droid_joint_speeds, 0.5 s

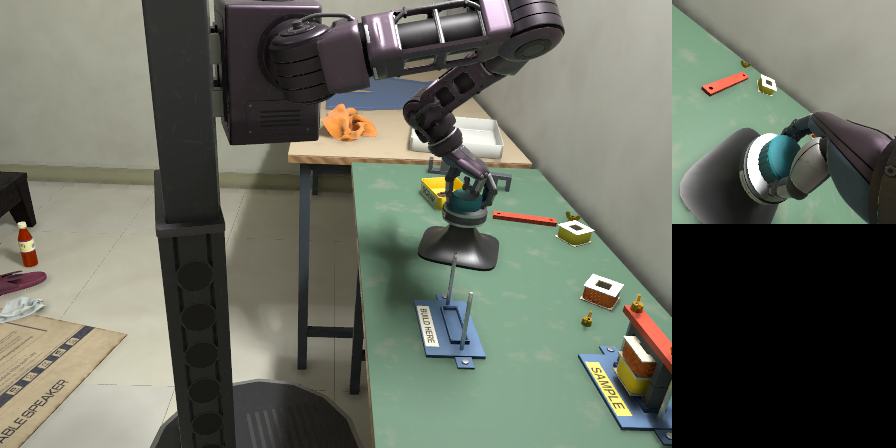R joints 107 18 -135 131 -128 81 -31, 410 -82 904, 1 0 -100, 89 -46 1, 48, tips 5 8 104, 21 68 105, 5 70 105, -8 34 48, -18 34 43. Torso joints 675. Base. Camera -135 -960 1338, 27 85 -44, 96 -29 4

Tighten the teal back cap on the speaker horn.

[0.04, -0.20, -0.06, -0.15, 0.34, -0.03, 0.35, 0.61, 0.006, -0.001, -0.001, 0.000, 0.000, 0.000, 0.000, 0.000, 0.000, -0.002, 0.003, -0.002, -0.001, 0.002, -0.002, -0.003, 0.000, 0.000, 0.000]
